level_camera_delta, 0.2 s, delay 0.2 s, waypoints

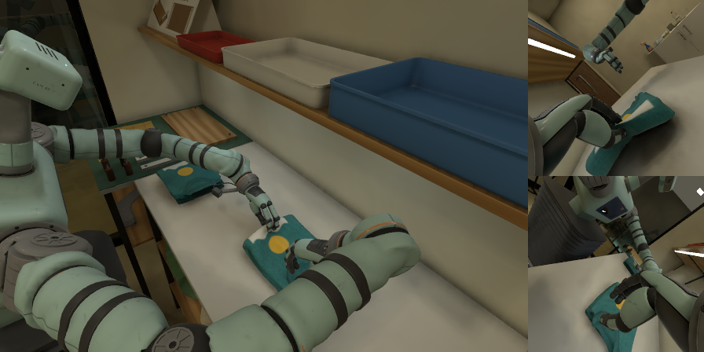R 67 480 362, -8 99 12, -73 -14 66, 28, tips 13 19 104, 18 59 105, 3 60 105. L 6 562 569, 30 86 -42, -55 51 66, 2, tips 13 -35 103, 18 -48 104, 3 -50 104. Base. Camera 609, -1 57 82, 100 1 0

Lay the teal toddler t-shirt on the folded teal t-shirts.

R497500502499501500499t500500500i500500500m500500500 L485494510499503498498t501492497i499506498m500503499 B500500500
